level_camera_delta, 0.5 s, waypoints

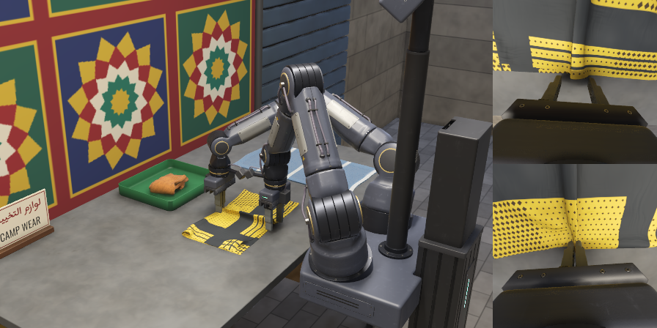R -79 899 1759, 0 100 1, -53 1 -85, 3. L 90 889 1648, 0 100 0, 54 0 84, 52. Base. Camera 1714, 0 39 92, 100 -1 0

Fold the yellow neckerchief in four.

R500502500500500500497 L483506515500500500496 B500500500
